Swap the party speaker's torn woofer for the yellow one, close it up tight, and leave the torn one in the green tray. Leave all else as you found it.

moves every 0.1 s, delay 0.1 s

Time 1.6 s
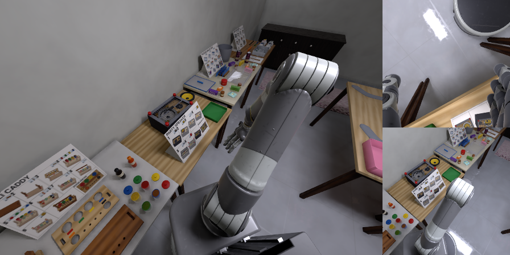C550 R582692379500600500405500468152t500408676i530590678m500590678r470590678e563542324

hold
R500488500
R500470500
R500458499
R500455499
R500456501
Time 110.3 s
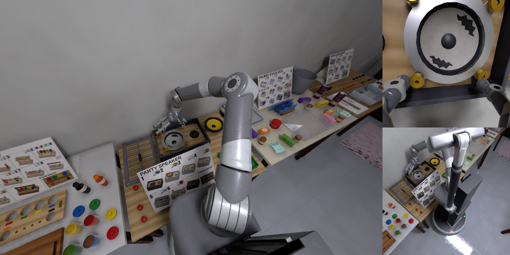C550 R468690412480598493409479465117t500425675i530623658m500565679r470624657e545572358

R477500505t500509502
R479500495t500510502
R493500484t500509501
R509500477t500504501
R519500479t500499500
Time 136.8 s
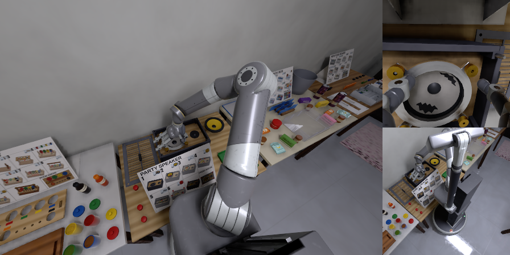C550 R473691379480598492409479464106t500436676i530623658m500566679r470624657e551559347

R524500485t500493499
R525500495t500489499
R521500506t500488499
R506500517t500489498
R491500522t500496499
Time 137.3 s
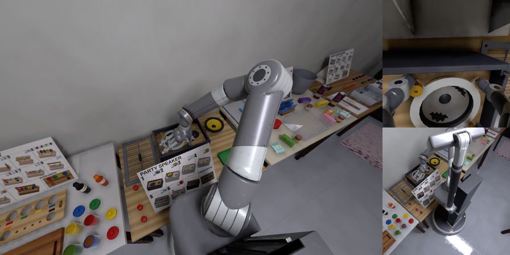C550 R483691375481598492409479465111t500431676i530623658m500566679r470624657e557555342

R482500520t500501500
R477500514t500506501
R476500505t500510502
R480500496t500512502
R494500483t500510502
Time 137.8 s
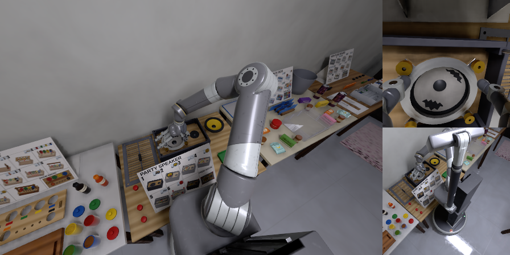C550 R474691383481598492409480464114t500428675i530623658m500566679r470624657e552559348

R509500476t500505501
R519499478t500499500
R523500486t500494499
R524501496t500490499e518498491
R521500505t500488499
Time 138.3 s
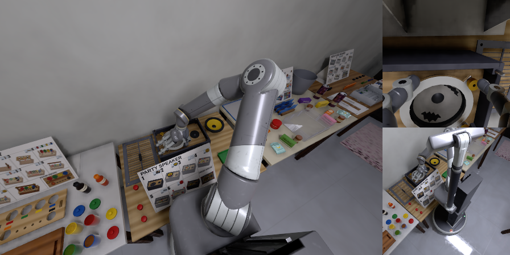C550 R480691373481598492409479464101t500441677i530623658m500566679r470624657e554555344

R507500516t500488498
R491500523t500494499
R481500521t500499500
R477500514t500505501
R477500504t500509502
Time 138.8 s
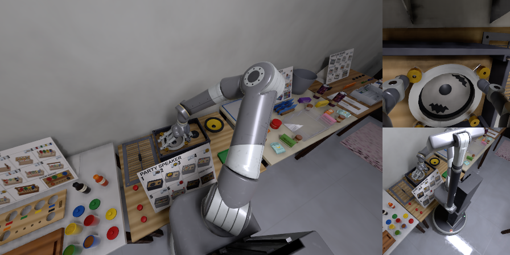C550 R478691382481598492409480465119t500424674i530623658m500566679r470624657e555558345

R480500495t500511502
R494501484t500510501
R509500477t500505501
R519499478t500499500
R524500484
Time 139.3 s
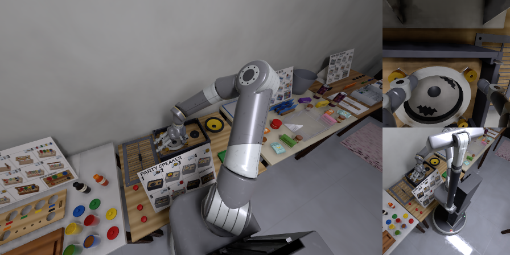C550 R475690376481598492409479464102t500440677i530623658m500566679r470624657e551557346

R524501495t500490499
R520500505t500488499
R506500516t500489498e508508504
R491500523t500494499
R482500521t500499500
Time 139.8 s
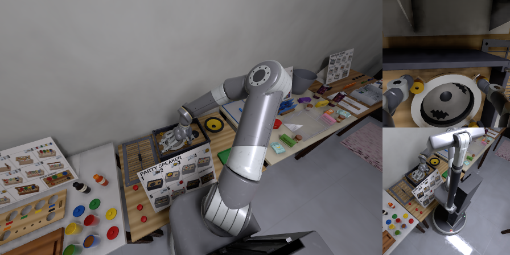C550 R482690377481598492409479465114t500429675i530623658m500566679r470624657e557556343

R477500515t500505501
R477501505t500509502
R480501495t500511502
R494500483t500510502
R509499476t500506501
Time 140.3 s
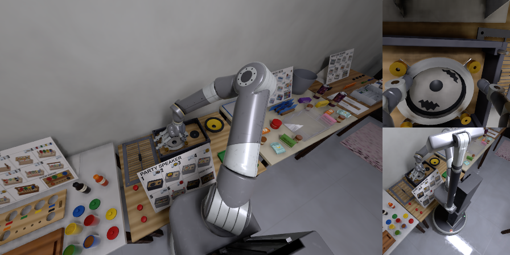C550 R473691381481598492409480464111t500431676i530623658m500566679r470624657e551559348

R519499478t500500499
R523500486t500494499
R524501496t500491499
R520501505t500488499
R507500516t500488499
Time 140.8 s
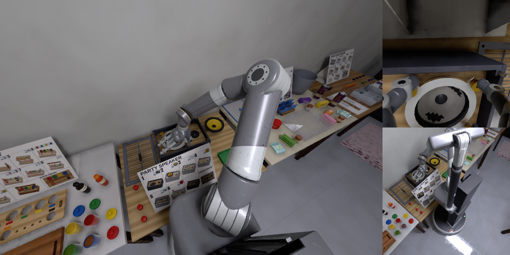C550 R482690374481598492409479465105t500438676i530623658m500566679r470624657e556555342

R492500523t500492499
R482500521t500498500
R477500514t500504501
R476500504t500508501
R479500497t500510501e489504507
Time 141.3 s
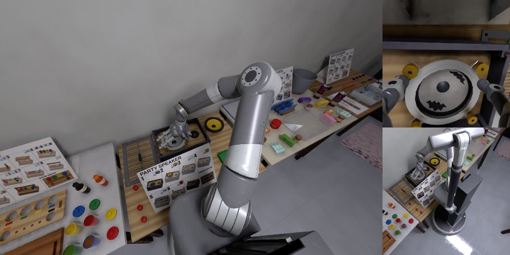C550 R476690383481598492409480465118t500424675i530623658m500566679r470624657e553558346

R488501496t500510501e495503504
R496500498e499501501
Rt500501501
Rt500499500
R501500498
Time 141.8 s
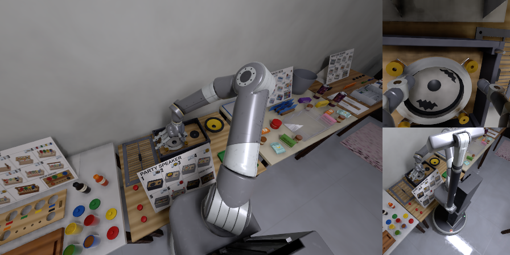C550 R472690382481598492409479465109t500433676i530623658m500566679r470624657e550560348

R507500489
R513499479
R519499478t500498500
R524500484t500493500
R525501495t500490500
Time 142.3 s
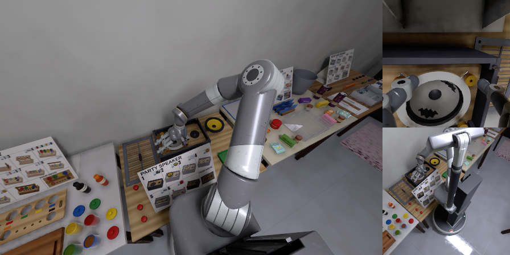C550 R477690374480598492409479464101t500441676i530623658m500566679r470624657e553556345

R521500506t500487499
R506500517
R491501523t500497499
R482501520t500502500
R477500514
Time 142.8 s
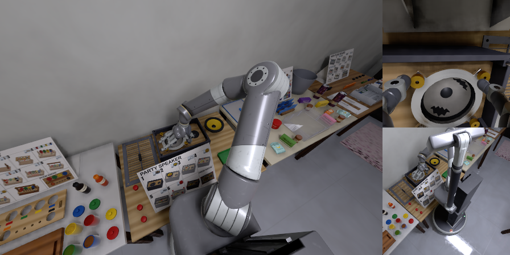C550 R481690380481598492409479465117t500425675i530623658m500566679r470624657e557557344

R476499504t500509501
R479500495t500511502
R494500484t500510501
R509500477t500505501e508491490
R519499478t500499500e514491488
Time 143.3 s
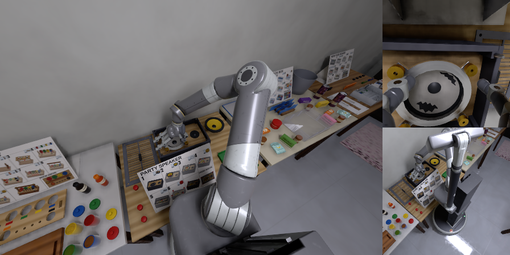C550 R473690379481598492409480464105t500437676i530623658m500566679r470624657e551558347

R523500485t500494500
R524501495t500490499
R521500505t500488499
R506500516t500488499
R491500523t500495499
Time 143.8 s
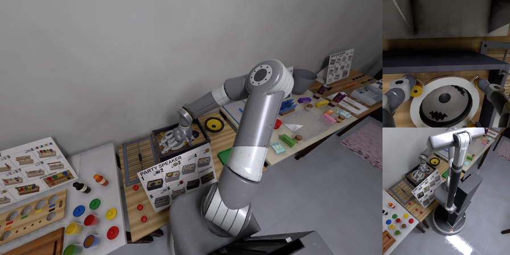C550 R483690375481598492409479465110t500433676i530623658m500566679r470624657e557555342

R482500521t500500499
R477500514t500505501
R476500504t500509502
R480500495t500510502
R495500484t500508501
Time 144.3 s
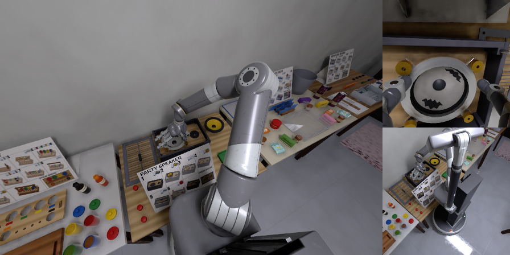C550 R474690382481598492409480464113t500430676i530623658m500566679r470624657e552559347

R509500477t500503500
R519500479t500498500
R523500486t500493500
R524501496t500490499e518498491
R520500505t500489499
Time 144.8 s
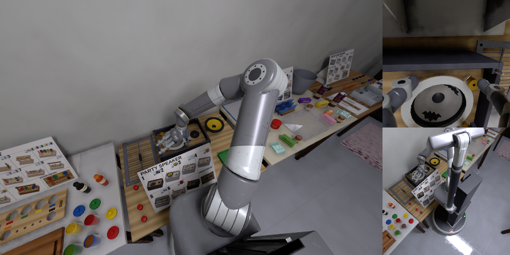C550 R480690373481598492409479465104t500438677i530623658m500566679r470624657e554555343

R505500515t500492499
R490500522t500498500
R482501520t500502500
R478500514
R477500504t500509501
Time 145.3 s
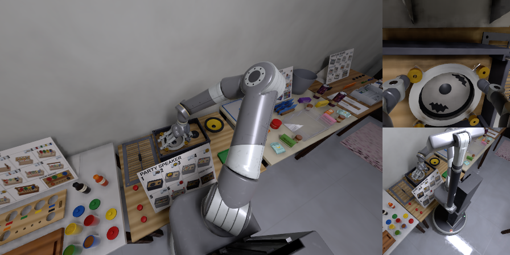C550 R478690382481598492409479465117t500425675i530623658m500566679r470624657e555558345

R479500497t500510501
R488500496t500508501
Rt500502500
Rt500499500
Rt500498500
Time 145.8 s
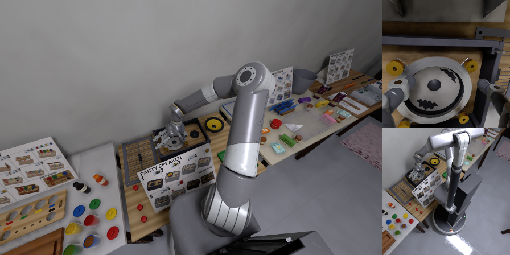C550 R472690382481598492409479465108t500435676i530623658m500566679r470624657e550559348

Rt500502500m500497500
R500497500500500499500t500511500m500489500
R500495500t500512500
R499493500501500498500m500489500
R500492500t500505500m500489500
R499492499501500498500t500504500m500489500
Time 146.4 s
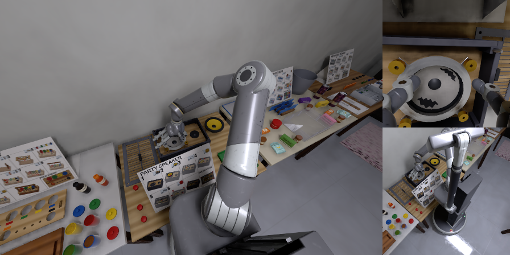C550 R472688382483598493408481465088t500444676i530623658m500555678r470624657e549558347

R500492499501500498500t500505500m500488500
R499492499501500498500t500508500m500488500
R497492498501500497500t500511500m500488500
R495494496501500497500t500512500m500487500
R494497494501500497500t500512500m500493500
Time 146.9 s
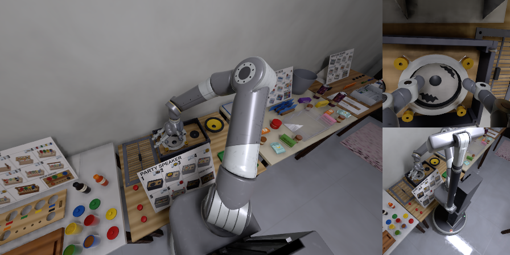C550 R471684381487599495408486464062t500452676i530623658m500537679r470624657e546553344

R494500492501500497500t500512500m500494500
R493501492501500498500t500512500m500496500
R493502493501500498500t500504499i500501499m500492498
R493502493501500497500t500513496i500498502m500477492r500497503
R494503493501500497500t500503499i500501499m500497499r500500499
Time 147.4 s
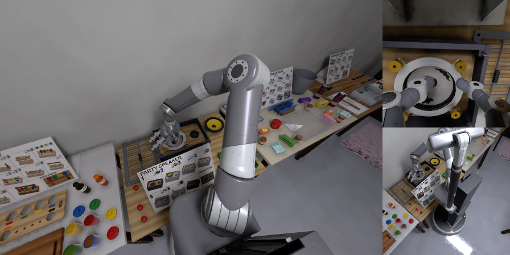C550 R468683378491600497407491464035t500468676i530623658m500526678r470624657e540551343

R494503494501499498500t500512497i500499500m500488496r500498501
R495503494501499498500t500499502i500503497m500512504r500502498
R495502494501500498500i500505496e493501502
R494502494501500498500i500503497e493501502
R495502495500500498500i500503497e491500501
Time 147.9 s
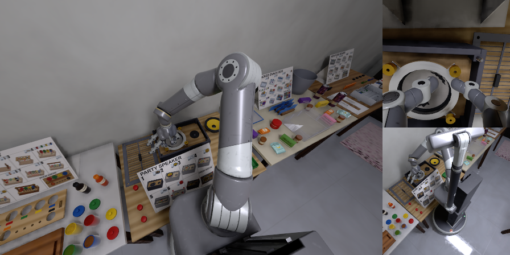C550 R465685374496600498407496463024t500474675i530621660m500521677r470624657e534550344

R496502495500500498500e491500500
R496502495501500498500
R496502496i500501499
R496502496501500499500
hold
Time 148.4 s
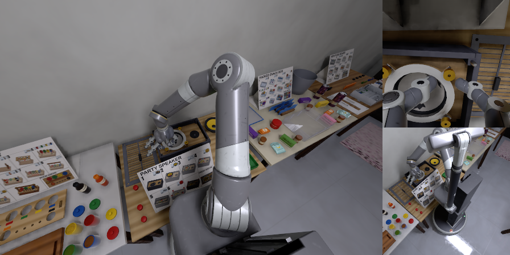C550 R462686372499600499407499463030t500472676i530624657m500526678r470625657e530550344

hold
hold
R499508500
R497517500
R497518500
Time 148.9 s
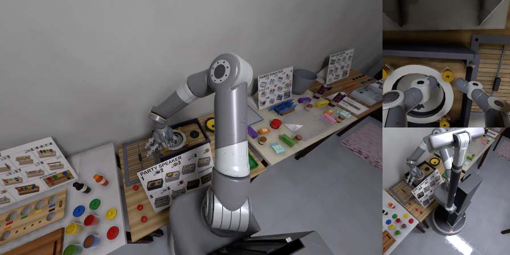C550 R462687371500600500407500463030t500472676i530625657m500526678r470625657e528551344

R499514500500500500500
R501507499
R501502500
hold
hold
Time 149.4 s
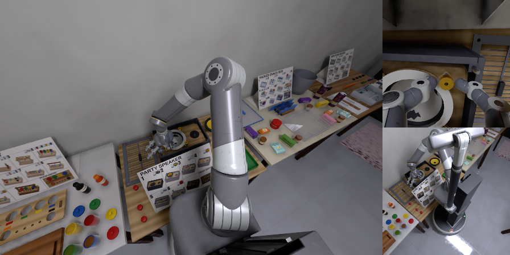C550 R461694371500600500407500464030t500472676i530625657m500526678r470625657e526554347

Rt500505500m500495500
hold
Rt500505500m500495500
Rt500502500m500499500
Rt500504498i500498502m500493497r500498501
Rt500508497i500494505m500486495r500493506
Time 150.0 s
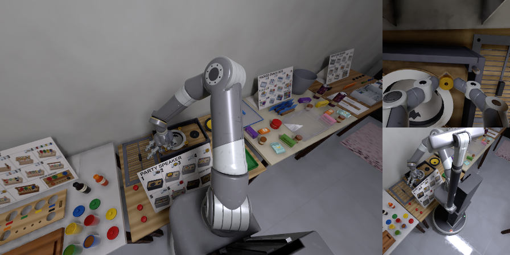C550 R461694371500600500407500464023t500476676i530624657m500522679r470624657e526554347

Rt500512496i500493506m500482493r500492506
Rt500511496i500492506r500492506
Rt500511496i500492506m500483494r500492506
Rt500511496i500492506r500492505
R500499500i500492505r500492505
